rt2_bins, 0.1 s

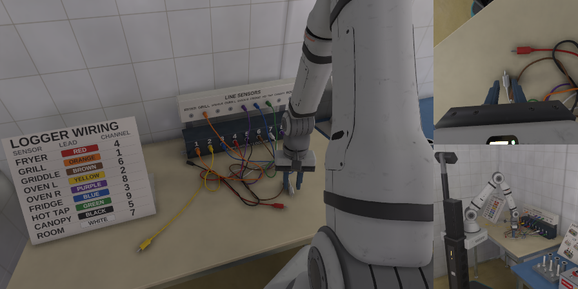R 329 -285 32, -8 -1 -100, 75 66 -7, 27. Base. Camera 70 199 568, 65 -49 -58, -63 -78 -5

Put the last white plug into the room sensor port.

0 128 128 124 128 128 128 194 128 128 128
